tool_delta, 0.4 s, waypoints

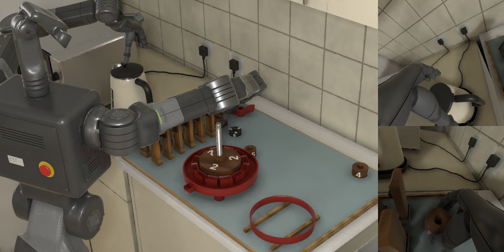R 32 1150 1862, -40 91 -7, -18 0 98, 52, tips 15 13 124, 24 79 125, 6 80 125, -10 40 64, -21 39 58. L -239 898 1897, 0 100 0, -45 0 -89, 96, tips 15 12 123, 21 -106 124, 4 -106 125, -13 -107 122, -28 -104 102. Base. Camera 1186, -4 53 84, 100 7 0

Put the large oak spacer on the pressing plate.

R520493459501500498484t501518497i499490499m500490498r500500496l501500496 L500500500 B500500500
